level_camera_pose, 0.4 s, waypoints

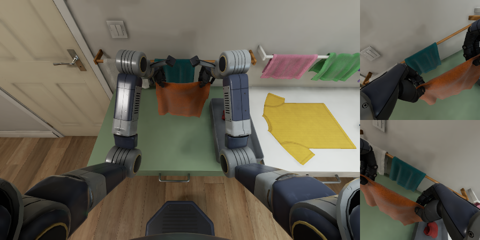R 93 436 494, -20 98 8, 0 -8 100, 2, tips 16 39 123, 21 56 125, 5 56 124, -12 59 120, -28 53 109. L -75 436 495, 21 97 8, 0 8 -100, 1, tips 15 -40 123, 22 -55 125, 4 -55 124, -12 -58 120, -27 -52 108. Base. Head 0 55. Camera 1559, 0 82 57, 100 0 0
R523609373480598508500492600002t500500500i500500500m500500500r500500500l500500500 L481609374521597508500508400001t500500500i500500500m500500500r500500500l500500500 B500500500 E500500

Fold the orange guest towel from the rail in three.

R523617373480598508500492600000t502519492i500490496m500496498l500500499 L481617373521597508499508400000t502481492i498512495m500505498
